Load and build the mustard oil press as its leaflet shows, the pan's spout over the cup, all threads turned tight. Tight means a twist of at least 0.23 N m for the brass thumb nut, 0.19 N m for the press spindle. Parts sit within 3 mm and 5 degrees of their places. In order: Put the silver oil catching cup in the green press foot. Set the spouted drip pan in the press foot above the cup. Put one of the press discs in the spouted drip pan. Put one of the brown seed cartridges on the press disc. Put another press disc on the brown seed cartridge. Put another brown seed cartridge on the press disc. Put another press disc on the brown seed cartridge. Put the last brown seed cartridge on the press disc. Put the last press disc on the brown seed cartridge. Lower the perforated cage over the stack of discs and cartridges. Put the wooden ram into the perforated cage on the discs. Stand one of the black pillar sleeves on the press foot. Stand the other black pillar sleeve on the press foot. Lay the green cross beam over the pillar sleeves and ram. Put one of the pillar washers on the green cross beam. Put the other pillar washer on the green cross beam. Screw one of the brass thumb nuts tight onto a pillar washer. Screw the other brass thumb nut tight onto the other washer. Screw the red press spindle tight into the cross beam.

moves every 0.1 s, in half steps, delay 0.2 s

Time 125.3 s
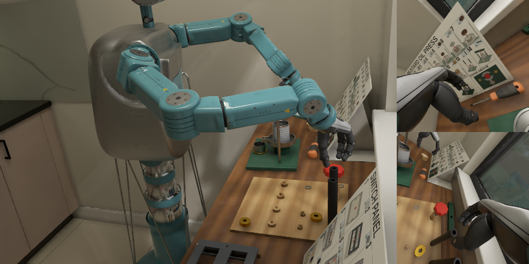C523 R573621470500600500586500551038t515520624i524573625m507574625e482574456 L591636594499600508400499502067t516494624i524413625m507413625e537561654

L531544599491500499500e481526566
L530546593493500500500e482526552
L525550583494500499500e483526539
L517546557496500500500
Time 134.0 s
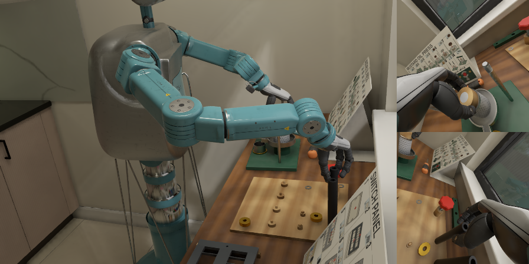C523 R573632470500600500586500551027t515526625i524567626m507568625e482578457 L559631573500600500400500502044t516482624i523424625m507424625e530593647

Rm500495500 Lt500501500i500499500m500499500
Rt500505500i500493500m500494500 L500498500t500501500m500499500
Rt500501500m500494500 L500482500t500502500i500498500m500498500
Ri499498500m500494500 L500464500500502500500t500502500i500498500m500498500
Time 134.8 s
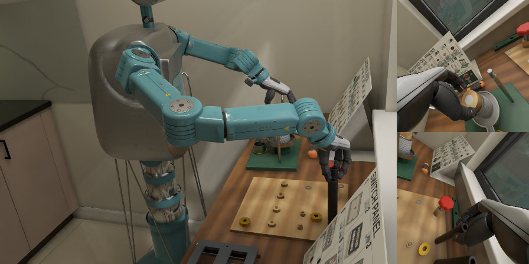C523 R573632470500600500586500551015t515529625i524559626m507558626e482578457 L559624574500600500400500507055t516488625i524419625m507418626e531590648

R500482500t501513496m499496498 L509486536500528500500
R500462500t501513496i498491497m499495498 L510490541500532500500
R502448501 L513494548500536500500
R502444501t501513496i498491497m500494497 L519494554500536500500
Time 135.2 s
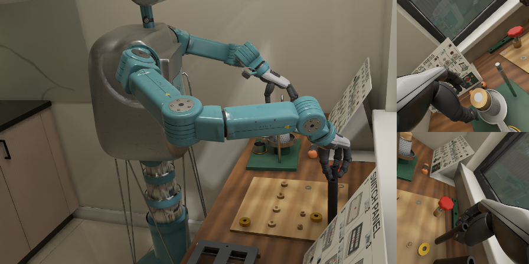C523 R573628470500600500586500551012t515532624i525559626m506559625e482577457 L561621580500600500404500526058t515490625i524417625m507417626e531587659

R502442501t501514496i498490497m500493497e501472494 L527494559499536502500e477476580
R500440504t501515496 L532494559499538502500
R496442526t501516495m500493497 L534494551500538500500
R497448552 L533496541500536500500
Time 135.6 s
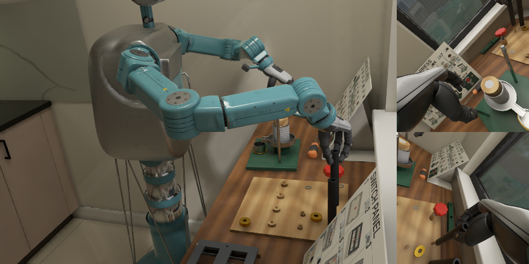C523 R573617470500600500586500551011t515532625i525558626m506559625e482572456 L566620592500600500414500551058t515490625i524417625m507417626e526583675

R497452575 L535496535500536500500
R496452591 L539496536500536500500
R494454599 L541494537500536500500
R493458601 L543494538500536500500
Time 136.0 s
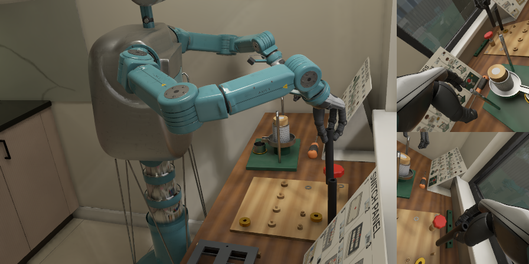C523 R572606484500600500586500551011t515532625i525558626m506559625e483569456 L573619600500600500430500572058t515490625i524417625m507417626e524580681

R494460602 L542496535500538500500
R493462604e537482520 L541496529500538500500
R493462604 L536496526500536500500
R494462602 L532496524501536498500
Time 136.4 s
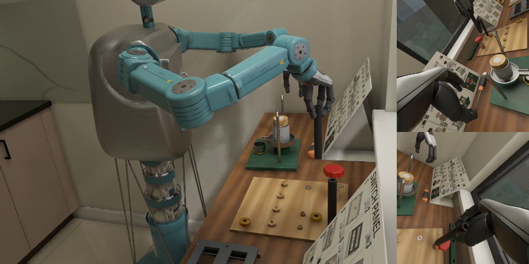C523 R571598506500600500586500551011t515532625i525558626m506559625e489567459 L582618607499600500452500587058t515490625i524417625m507417626e524578681

R494460602 L530498523501534498500
R493462604 L530500523500528500500
R493462604 L530506523500518500500
R493462604i497490496 L527508521501510498500
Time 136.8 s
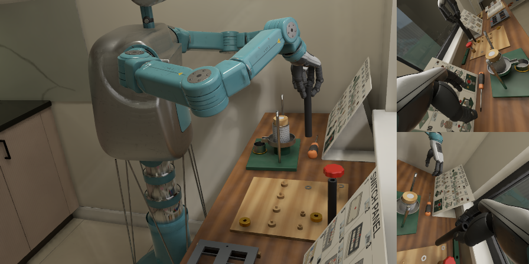C523 R570591524500600500586500551011t515532624i525558626m506559625e497565464 L588617611500600500471500596058t515490625i524417625m507417626e527578678

R492462603 L518506513
R493460601
R494460602e546464567
R494462602 L499500502500500500500
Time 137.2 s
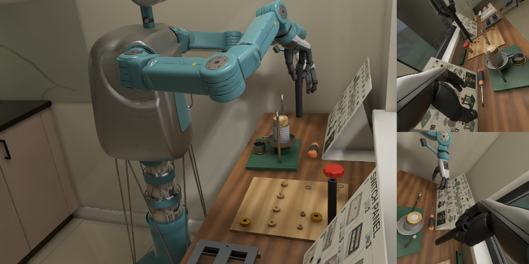C523 R568583546500600500586500551011t515532625i525558626m506559625e508561475 L592619614500600500478500597058t515490625i524417625m507417626e529578674

R493462604
R493464604
R493464604
R493466601
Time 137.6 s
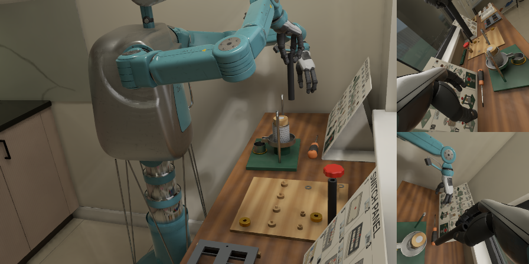C523 R567574570500600500586500551011t515532624i525558626m506559625e519552495 L592618615500600500478500597058t515490625i524417625m507417626e529577674

R494474599
R495484588
R495502562e506490553
R497514536e502496524
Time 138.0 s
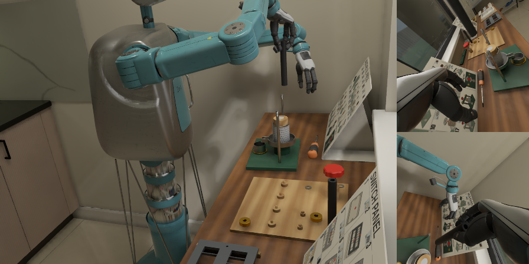C523 R566569588500600500586500551011t515532624i525558626m506559625e522547509 L592619615500600500478500597058t515490625i524417625m507417626e529577674

R499514513
hold
hold
hold
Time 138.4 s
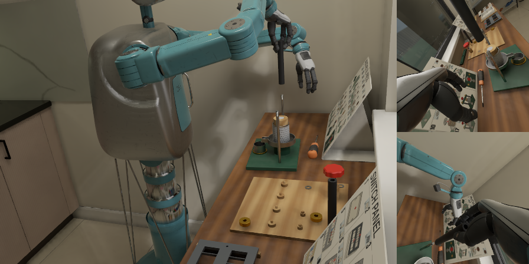C523 R566571595500600500586500551011t515532624i525558626m506559625e523546516 L592619615500600500478500597058t515490625i524417625m507417626e529577674

hold
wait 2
R499514502
R500528504
R501536503
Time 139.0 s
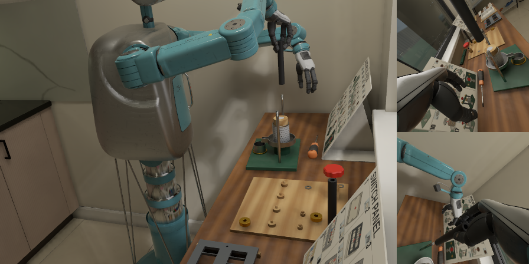C523 R566571595500600500586500551011t515532624i525558626m506559625e523546516 L592619615500600500478500597058t515490625i524417625m507417626e529577674

R499534502
R500530500
R500524500
R500520500
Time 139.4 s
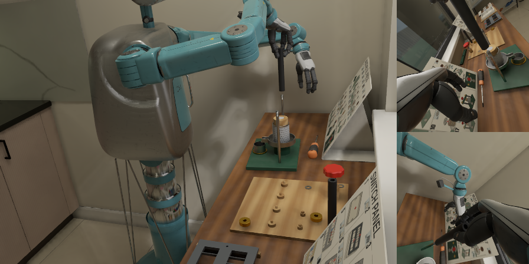C523 R566579595500600500586500551011t515532624i525558626m506559625e524551515 L592619615500600500478500597058t515490625i524417625m507417626e529577674

R500516500
R500508500
hold
hold
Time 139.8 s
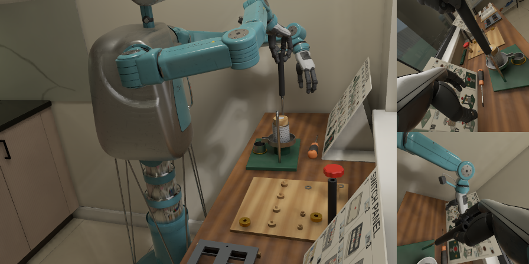C523 R566583595500600500586500551011t515532624i525558626m506559625e524553515 L592619615500600500478500597058t515490625i524417625m507417626e529577674

R502506504
R503512507
R501516505
R500516500
R499516495
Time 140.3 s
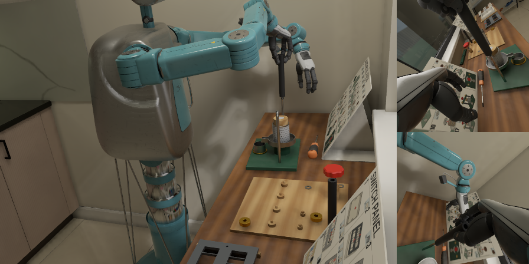C523 R566584596500600500586500551011t515532624i525558626m506559625e524554515 L592619615500600500478500597058t515490625i524417625m507417626e529577674

R497516493
R497518493
R497518493
hold
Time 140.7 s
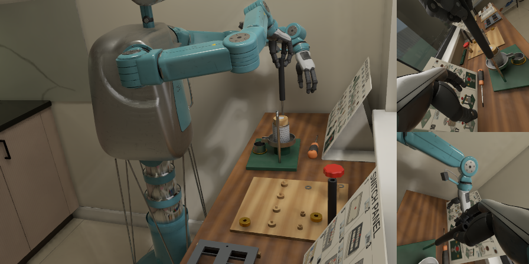C523 R566588595500600500586500551011t515532624i525558626m506559625e524556514 L592619615500600500478500597058t515490625i524417625m507417626e529577674

hold
hold
R500520500
R500544500
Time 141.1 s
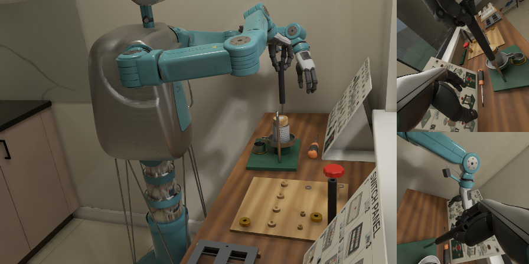C523 R565590594500600500586500551011t515532624i525558626m506559625e524557513 L592619615500600500478500597058t515490625i524417625m507417626e529577674

R500566500
R500574500e499536495
R498580499e497538493
R498582499e496540495
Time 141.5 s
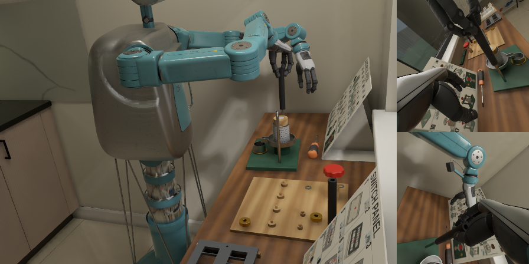C523 R565599594500600500586500551011t515532624i525558626m506559625e524564512 L592619615500600500478500597058t515490625i524417625m507417626e529577674

R500582500
R500580500
R500576500
R500568500
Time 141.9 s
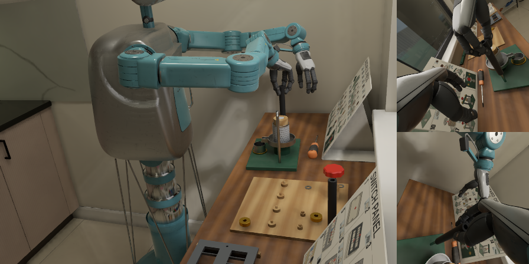C523 R565614594500600500586500551011t515532624i525558626m506559625e523570511 L592618615500600500478500597058t515490625i524417625m507417626e529577674

R500550500
R498532499
R499514502
hold
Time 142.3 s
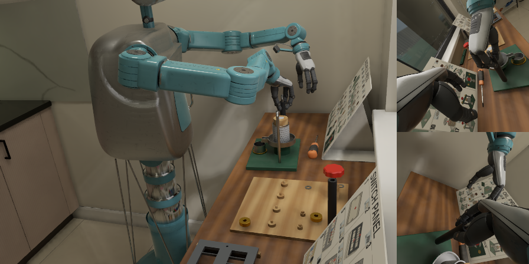C523 R565628594500600500586500551011t515532624i525558626m506559625e521578512 L592619615500600500478500597058t515490625i524417625m507417626e529577674

R500500500
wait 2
Rt501508498i499495498m500497499
Rt500501500i500499500m500499500
Rt500499500i500501500m500501500
R500498500t500499500i500502500m500502500
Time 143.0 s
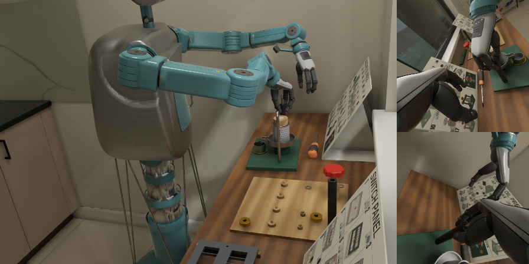C523 R565630594500600500586500551012t515532625i525558626m506559625e521579512 L592619615500600500478500597058t515490625i524417625m507417626e529577674

R500480500t500498500i499502500m500503500
R500456500t500498500i499503500m500503500
R500436500t500492499i499511499m500508499e508460498
R500428500t501489499i500513499m500511499e510454499
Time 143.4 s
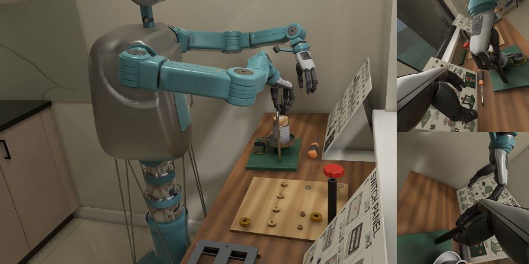C523 R565627594500600500586500551017t514529625i525560626m506562626e521579512 L592619615500600500478500597058t515490625i524417625m507417626e529577674

R500428500t501492500m500510500
R499436497t501496500
R501456482
R502476462
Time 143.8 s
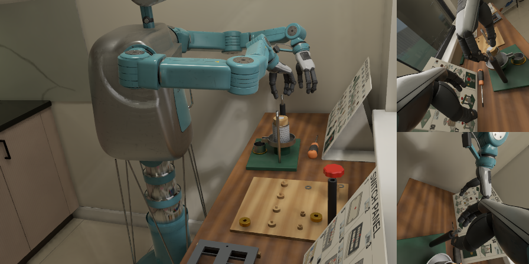C523 R565612594500600500586500551038t515520624i524573625m506573625e523569511 L592619615500600500478500597058t515490625i524417625m507417626e529578674

R503492429i499500500
R502498405
R501504391e468500406
R501508386e461496406
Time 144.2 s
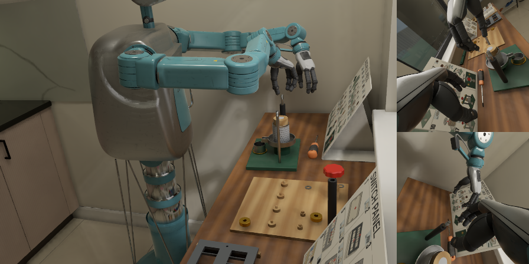C523 R566608581501600500586499551039t515520624i524574625m506573625e520568499 L592619615500600500478500597058t515490625i524417625m507417626e529578674

R503510387
R503510387
R502510384
R502510384
